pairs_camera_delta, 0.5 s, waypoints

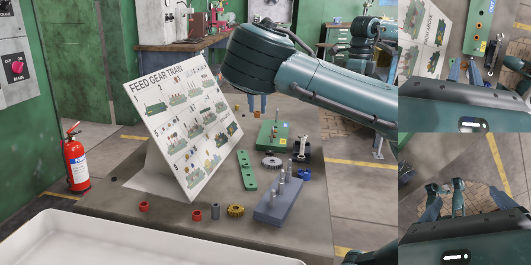R 484 -114 974, 2 92 39, 61 -32 72, 110. L 160 -68 846, 15 72 68, 94 11 -32, 20. Base. Camera 1274, -2 -92 -39

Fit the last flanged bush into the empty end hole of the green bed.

R: position x=+0 y=+0 z=+0 rotation rx=-0.1 ry=+0.0 rz=+0.0 | L: position x=+75 y=-45 z=+120 rotation rx=+0.3 ry=-0.1 rz=+0.0 grip=-20 | base forward=+0 left=+0 turn_left=+0.0
